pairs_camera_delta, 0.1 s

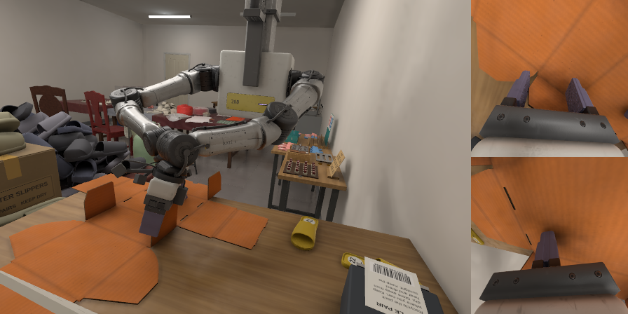R -161 117 698, 31 94 13, -87 23 44, 0. L -179 145 528, -31 95 5, -8 -8 99, 64. Base. Camera 351, 8 -95 -30

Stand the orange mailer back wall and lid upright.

R: position x=-1 y=+6 z=+0 rotation rx=-0.1 ry=+0.0 rz=+0.0 grip=+1 | L: position x=+1 y=+7 z=+5 rotation rx=-0.1 ry=-0.1 rz=+0.0 | base forward=+0 left=+0 turn_left=+0.0
